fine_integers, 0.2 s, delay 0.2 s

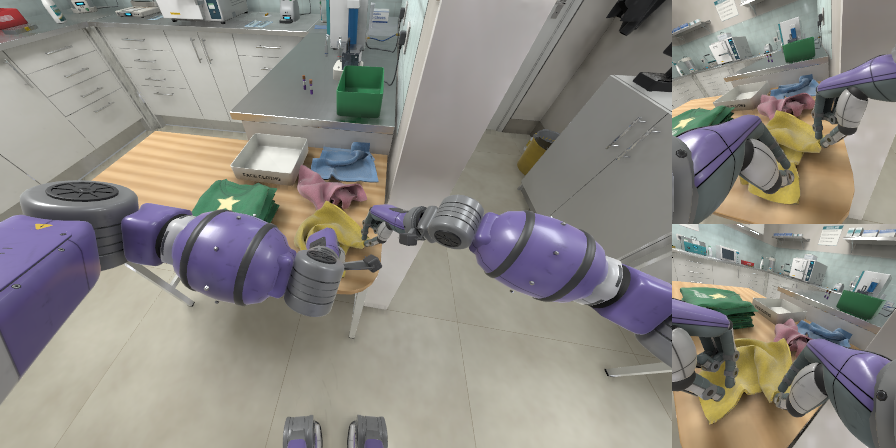R 472 -77 856, -5 35 -93, 92 37 9, 0, tips 16 39 123, 16 56 124, 7 45 63, -10 43 56. L 420 -10 856, 16 -30 -94, -95 -32 -6, 0, tips 15 -37 124, 17 -56 125, 7 -44 74, -10 -41 65. Base. Head 0 52. Camera 160 0 1312, 62 0 -78, 0 -100 0
47201,-7702,85592,-15899,-23889,-3931,0,1567,3880,12323,1626,5561,12423,686,4470,6334,-1002,4313,5646,42042,-1035,85619,23865,-17364,4670,0,1493,-3708,12371,1655,-5559,12535,656,-4386,7357,-981,-4055,6531,0,0,0,-17,9019

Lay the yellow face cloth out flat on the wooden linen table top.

47188,-7697,85572,-15896,-23887,-3929,0,1585,4239,12206,1716,5256,12297,683,4473,6351,-1000,4310,5654,42475,-548,84438,23937,-17902,3240,1343,1477,-2558,12383,1495,-6803,12540,656,-4395,7385,-980,-4059,6561,-2,15,0,-13,9017
